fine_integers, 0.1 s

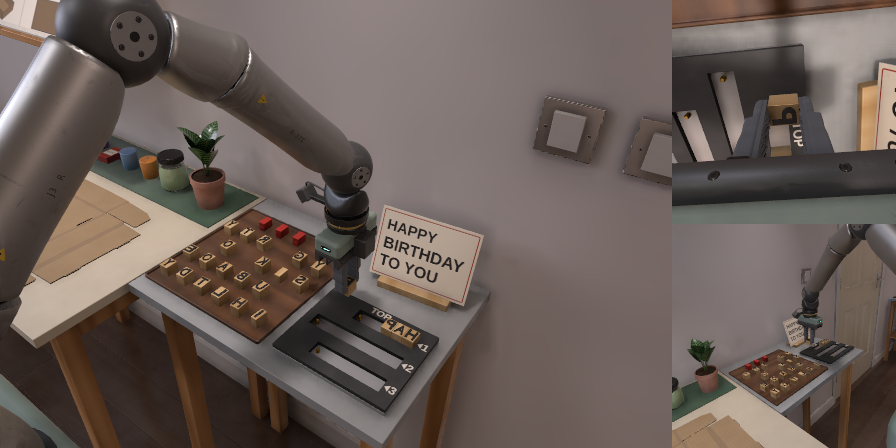R 587 -109 71, 5 0 -100, 100 0 5, 25. Base. Camera 15 -483 645, 68 48 -56, 58 -81 2
58739,-10868,7127,21949,21926,547,2492,0,0,0

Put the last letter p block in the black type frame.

58108,-15053,6927,21919,21865,683,0,1,-19,0
